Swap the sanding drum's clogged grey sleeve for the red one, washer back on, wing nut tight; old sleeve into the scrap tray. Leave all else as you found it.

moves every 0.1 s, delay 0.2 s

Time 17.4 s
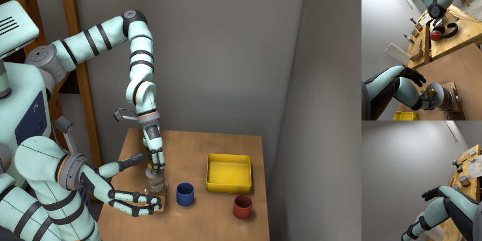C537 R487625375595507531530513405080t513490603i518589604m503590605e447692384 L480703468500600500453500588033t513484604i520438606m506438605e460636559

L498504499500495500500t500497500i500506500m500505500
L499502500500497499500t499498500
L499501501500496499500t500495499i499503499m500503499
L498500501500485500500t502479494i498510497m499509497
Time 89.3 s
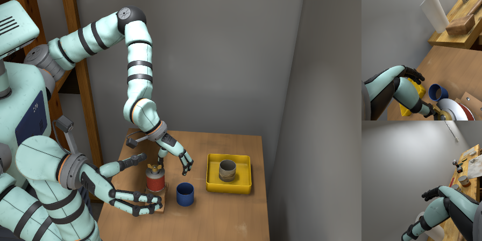C537 R487625376595507531530513405080t513490603i518589604m503590605e447693384 L494706464500600500404500526058t509498604i520428606m505427605e462623534

L475499511500492500500t505499500
L481499521500492500500t505502500
L494499527500492500500t503504500
L507500527501492500500t500505500
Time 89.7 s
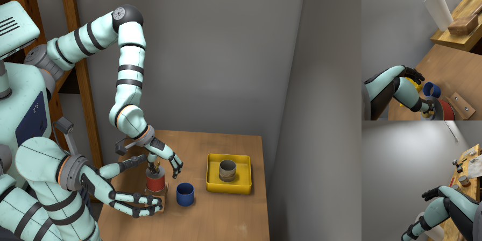C537 R487625375595507531530513405080t513490603i518589604m503590605e448693384 L486706463500600500401500514048t512489604i520428606m505427605e460618527

L517500519501492500500t497505500
L522499509500492500500t494502500
L520499499500492500500t494498500
L514499491500492500500t495496500
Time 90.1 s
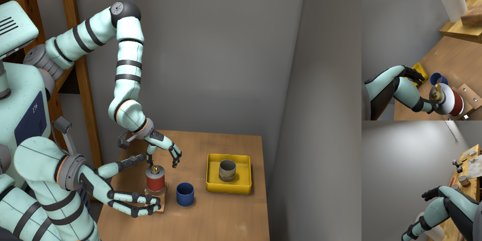C537 R487625375595507531530513405080t513490603i518589604m503590605e447693384 L488706472500600500400500502056t518497604i520428606m505427605e459617532

L507499487500492499500t498495501
L500498487500492499500t501494501
L494498490500492500500
L491497493500493499500t505496501
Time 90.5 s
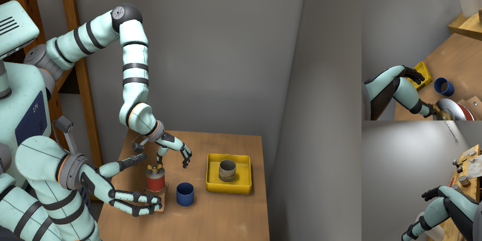C537 R487625375595507531530513405080t513490603i518589604m503590605e447693384 L494706470500600500401500489057t508497604i520428606m505427605e460619527

L495490495500496499500t507498500
L498483498500498500500t508501500
L488484501t507503500
L476489503t504504500
